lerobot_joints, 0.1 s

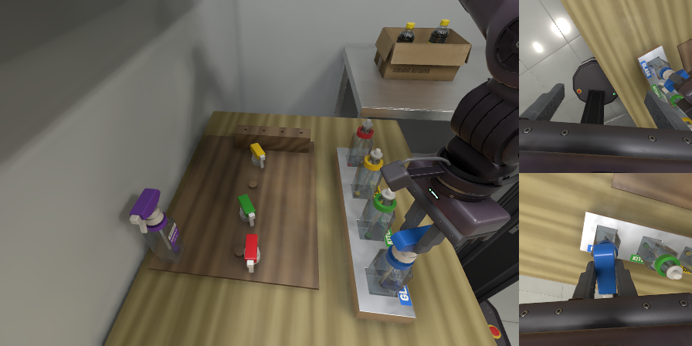R joints 103 57 -120 116 -70 -2 3, 411 -254 211, 0 0 -100, -59 -81 0, 24. L joints 146 -8 -135 99 -28 48 -159, 441 -51 385, 0 0 -100, 0 -100 0, 110. Torso joints 922. Base. Camera 723 -284 562, -52 -49 -70, -67 74 -2
{"right_j1.pos": 103.4, "right_j2.pos": 56.8, "right_j3.pos": -119.9, "right_j4.pos": 115.8, "right_j5.pos": -70.2, "right_j6.pos": -1.7, "right_j7.pos": 3.2, "right_grip.pos": 22, "left_j1.pos": 146.2, "left_j2.pos": -8.2, "left_j3.pos": -134.8, "left_j4.pos": 98.5, "left_j5.pos": -27.9, "left_j6.pos": 48.0, "left_j7.pos": -158.7, "left_grip.pos": 100, "t1.pos": 921.7, "forward.pos": 0.0, "left.pos": 0.0, "turn_left.pos": 0.0}

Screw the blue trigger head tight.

{"right_j1.pos": 101.7, "right_j2.pos": 57.4, "right_j3.pos": -117.6, "right_j4.pos": 115.7, "right_j5.pos": -71.5, "right_j6.pos": -2.0, "right_j7.pos": 28.3, "right_grip.pos": 0, "left_j1.pos": 146.4, "left_j2.pos": -8.1, "left_j3.pos": -134.7, "left_j4.pos": 98.5, "left_j5.pos": -27.9, "left_j6.pos": 48.2, "left_j7.pos": -158.7, "left_grip.pos": 100, "t1.pos": 919.9, "forward.pos": -0.1, "left.pos": -0.1, "turn_left.pos": 0.0}
